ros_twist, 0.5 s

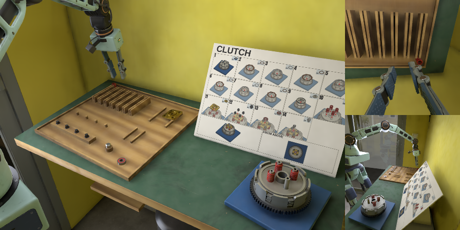R 641 390 102, 21 10 -97, -43 90 0, 31. Base. Camera 8 -545 610, 59 60 -54, 69 -72 -6

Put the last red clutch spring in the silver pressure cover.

twist: {linear: {x: 0.009, y: 0.094, z: -0.055}, angular: {x: 0.00, y: -0.03, z: 0.10}}
gripper: {position: 0.031}
cmd_vel: {linear: {x: 0.000, y: 0.000}, angular: {z: 0.000}}
